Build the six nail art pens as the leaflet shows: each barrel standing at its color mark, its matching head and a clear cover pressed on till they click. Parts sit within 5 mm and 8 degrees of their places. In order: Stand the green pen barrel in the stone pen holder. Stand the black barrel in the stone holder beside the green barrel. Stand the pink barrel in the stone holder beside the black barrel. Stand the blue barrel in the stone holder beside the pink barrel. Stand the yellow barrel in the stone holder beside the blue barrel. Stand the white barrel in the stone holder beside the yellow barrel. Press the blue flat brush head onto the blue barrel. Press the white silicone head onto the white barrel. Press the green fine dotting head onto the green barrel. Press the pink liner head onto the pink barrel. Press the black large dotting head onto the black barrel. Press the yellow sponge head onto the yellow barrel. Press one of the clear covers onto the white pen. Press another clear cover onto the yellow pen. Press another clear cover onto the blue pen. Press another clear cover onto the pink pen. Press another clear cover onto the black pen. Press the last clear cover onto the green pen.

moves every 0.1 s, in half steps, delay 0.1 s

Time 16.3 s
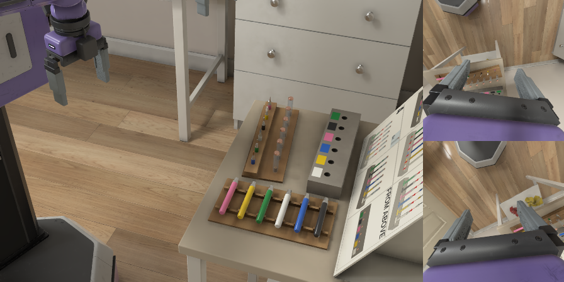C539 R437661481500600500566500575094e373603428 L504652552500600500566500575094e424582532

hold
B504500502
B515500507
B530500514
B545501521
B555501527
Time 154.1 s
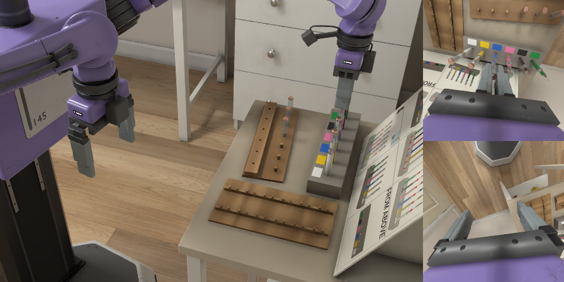C539 R456661432500600500553500585094e393607377 L568680492496599489535512593012e511617557

L500502500
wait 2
L498508496508500496500
L498518494516500493500
L496526492520500493500
L496526494516500493500
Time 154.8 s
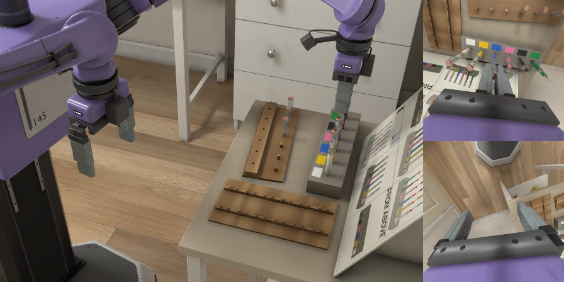C539 R456661432500600500553500585094e393607377 L568682492497600493535508593012e511617555

L498524496
L500522500504500498500
L500516502
L500512502
L502498500e500504504
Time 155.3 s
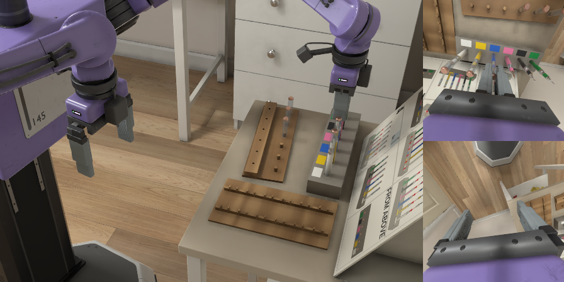C539 R455661432500600500553500585094e393607377 L567685491501600500535500594012e511616551

L502484500e498500504
L502480500
hold
hold
hold
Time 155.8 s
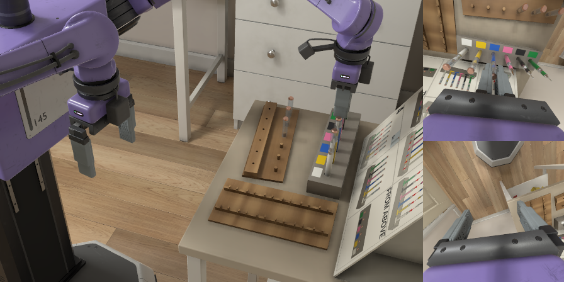C539 R456661432500600500553500585094e393608377 L568683491500600500535500594012e511616552

hold
hold
hold
hold
L500508500
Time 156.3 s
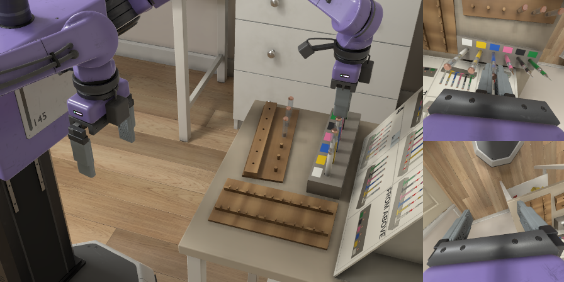C539 R456661432500600500553500585094e393608377 L568683491500600500535500594012e511616552

L500516500
L500518502
L500512502500500500514
hold
hold
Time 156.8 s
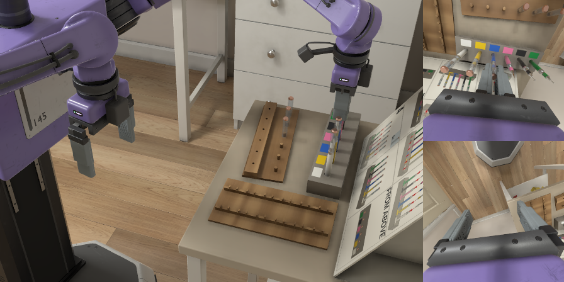C539 R456661432500600500553500585094e393608377 L568685491500600500535500594025e511617552

hold
L500496498
L500478500
L492458502
L461452517500496500500
L425464535500494500500e470478573
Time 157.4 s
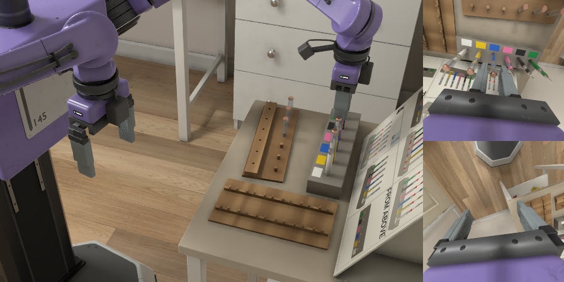C539 R456661432500600500553500585094e393608377 L567682491500600500535500594026e511616552

L414502557500492500500
L422540569500492500500
L439576574500492502500
L448594568500492502500e483550581
L446600564500492502500e483558577
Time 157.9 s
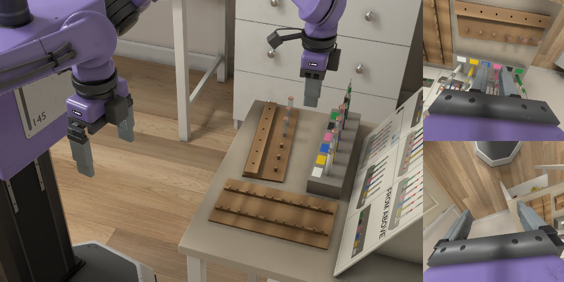C539 R456661432500600500553500585094e393608377 L552686504501600500530500595026e504617573

L444594560502492502500e482560571
L457564543e484542549
L477532521e491522524
L494508504500500500500e498506506
hold
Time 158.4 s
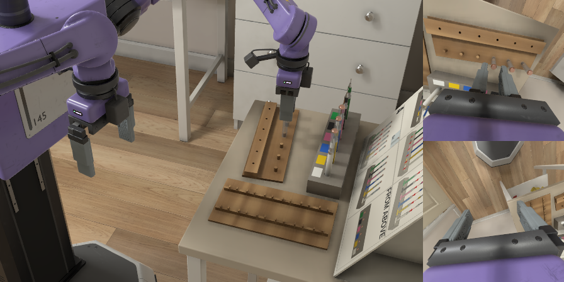C539 R456661433500600500553500585094e393608377 L543701513500600500526500597026e501626583

hold
L498522502
L498542502
L498548500
L500536500
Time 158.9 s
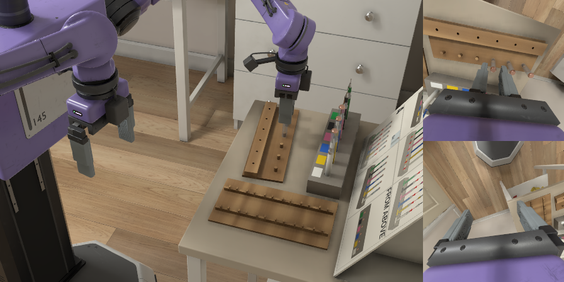C539 R456661432500600500553500585094e393607377 L543704513500600500526500597026e502626583

L502518500
L500508500
hold
L500500500500500500474
hold
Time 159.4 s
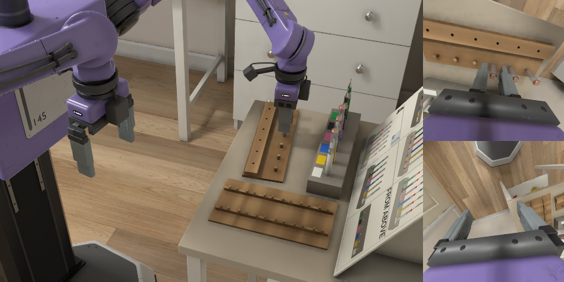C539 R456661432500600500553500585094e393607377 L543709513500600500526500597026e503627582

L500500500
hold
L500496500
L500480500
L502458498
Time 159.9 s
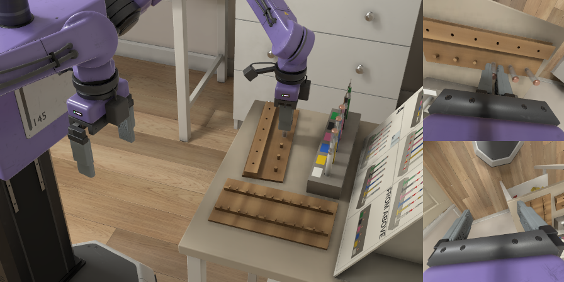C539 R456661432500600500553500585094e393607377 L543709513500600500526500597012e503627582

L514432492496502502500
L528412487492504502500e494484500
L543402483488506504500
L549402480486506506500
L557406478486506506500
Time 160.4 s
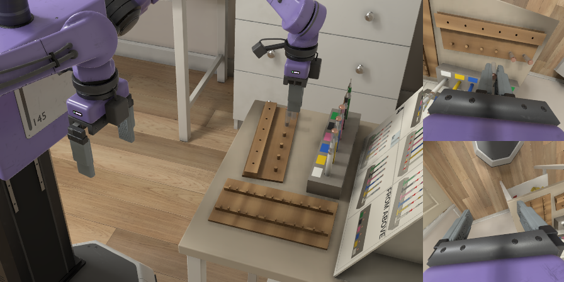C539 R456661432500600500553500585094e393607377 L548692511499600495528505596012e501624582

L561408476486506504500
L567414474488506504500
L573424472488506504500e522478443
L583448469488506504500e532492431
L587476469488506504500
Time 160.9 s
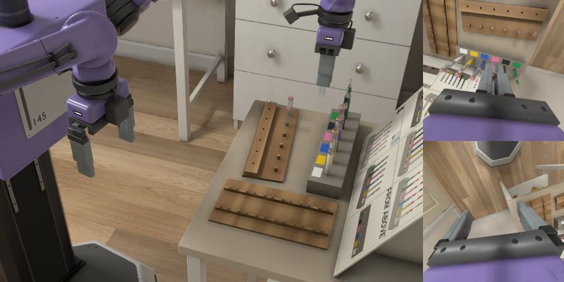C539 R456661432500600500553500585094e393607377 L562674506494599486532516593012e504617573

L565496476490504502500
hold
hold
hold
hold
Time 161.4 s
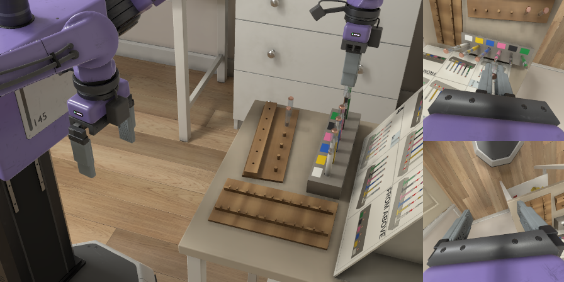C539 R456661432500600500553500585094e393608377 L572672502493598480534521592012e509618563

hold
hold
hold
L500500500
hold
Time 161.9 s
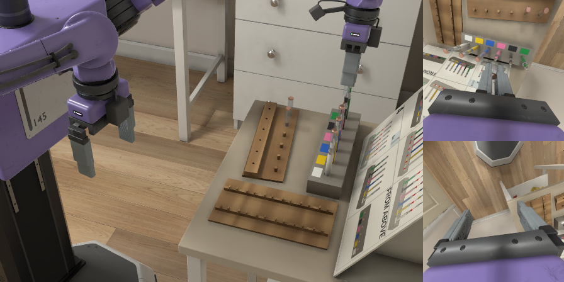C539 R456661432500600500553500585094e393608377 L572672502493598480534521592012e509618563

hold
L500512500
L498524500
L498534502
L500536502
L502534502
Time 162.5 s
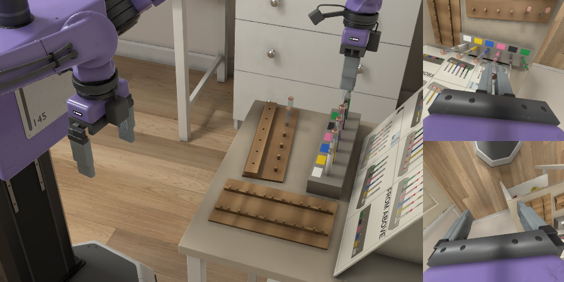C539 R456661432500600500553500585094e393608377 L572676502493598481534521592012e509619564

L502528502
L500518502
hold
hold
hold
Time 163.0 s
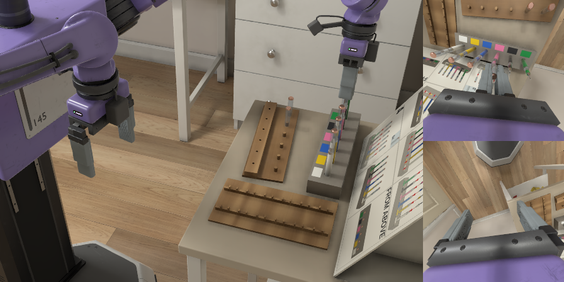C539 R456661432500600500553500585094e393608377 L572681502493598481534521592012e510620564

hold
hold
L500498500
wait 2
L498508494514500494500
L496518490528500489500
L494524488534500487500
L494524490528500489500
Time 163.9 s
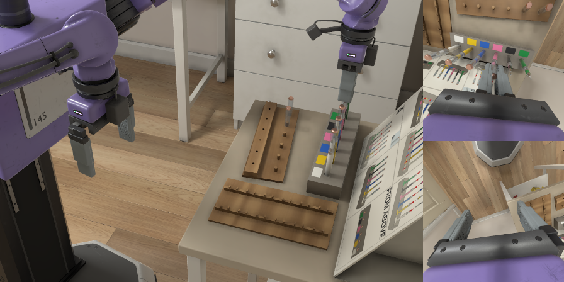C539 R456661432500600500553500585094e393608377 L572683502496599490535511593012e510619562

L498522494516500493500
L500520500
L500516502
L500512502
L500498500e502504502
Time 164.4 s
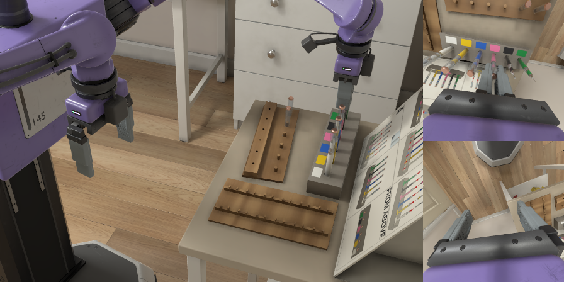C539 R455661432500600500553500585094e393607377 L571685500501600500535500594012e510617557

L502484500e500500502
L502480500
hold
hold
hold
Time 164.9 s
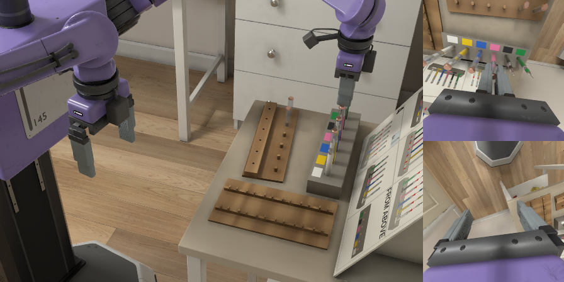C539 R456661432500600500553500585094e393608377 L571683501500600500535500594012e510616557

hold
hold
hold
hold
L500508500
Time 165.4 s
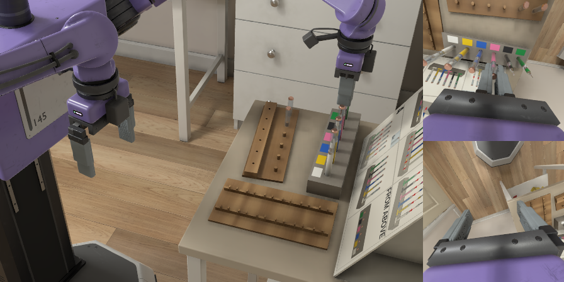C539 R456661432500600500553500585094e393608377 L571683500500600500535500594012e510616557

L500516500
L500518502
L500512500500500500514
hold
hold
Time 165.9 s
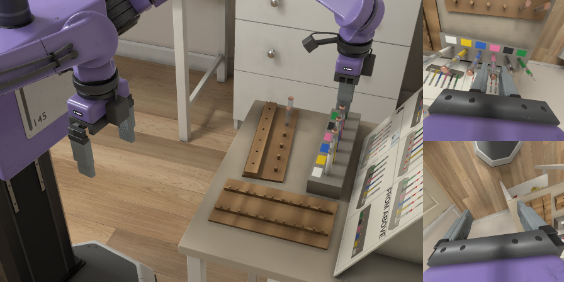C539 R456661432500600500553500585094e393608377 L571685501500600500535500594026e510617557

hold
L500496500
L498478502
L492460504
L459456519500498500500
L425468537500494500500e465484575
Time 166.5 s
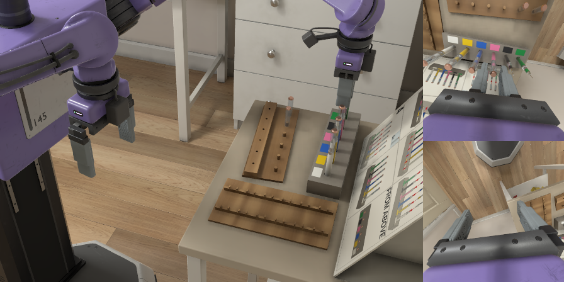C539 R456661432500600500553500585094e393608377 L571681501501600500535500594026e510616557

L408502559500492500500e458504605
L414536571500492502500e462528607
L429572574500492502500e469548597
L444592570502492502500e473560585
L446600566502492502500e473572579
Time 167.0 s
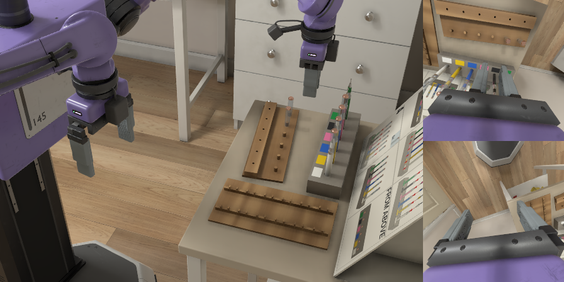C539 R456661432500600500553500585094e393608377 L554686514501600499530500595026e502618577

L448594560502492502500
L461566541
L479534519
hold
L498500500
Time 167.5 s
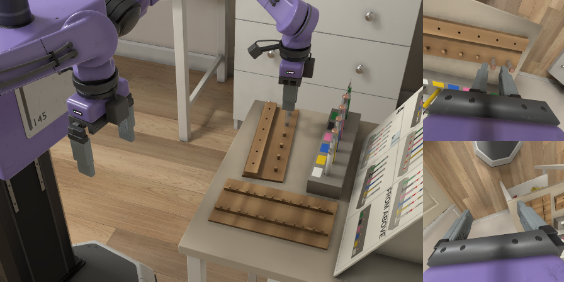C539 R456661433500600500553500585094e393608377 L546701523500600500526500597026e497631590

L498500500500500500500
hold
hold
L500520500
L500540500
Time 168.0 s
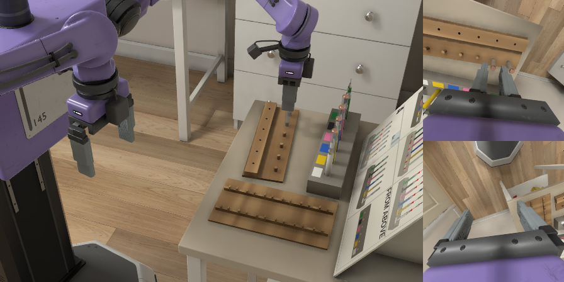C539 R456661432500600500553500585094e393608377 L545701523500600500526500597026e497631590

L500548500
L500538502
L500520500
hold
hold
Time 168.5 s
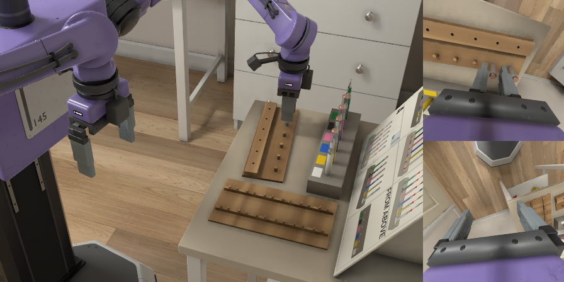C539 R456661432500600500553500585094e393608377 L545709523500600500526500597026e498632589

L500500500500500500474
L500500500
hold
hold
L500496500
L500480500
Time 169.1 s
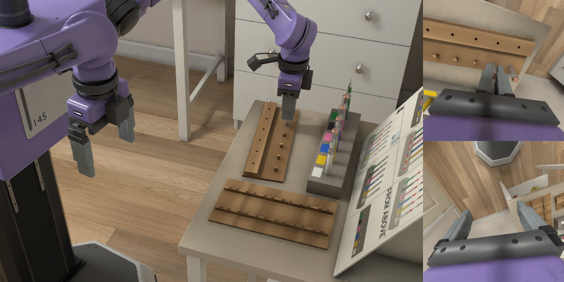C539 R456661432500600500553500585094e393608377 L545709523500600500526500597012e498632589

L502460498
L514432494496502500500e496488500
L528412487492504502500e500474490
L545400482490506504500e507464478
L553400478490506504500e513456466
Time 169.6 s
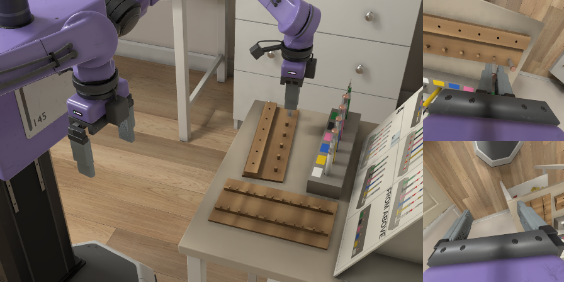C539 R456661432500600500553500585094e393608377 L548699522500600498527502596012e497630589

L559404476490506504500
L563408474490506504500
L571414472490508504500
L577424471490508504500
L587450467488506502500
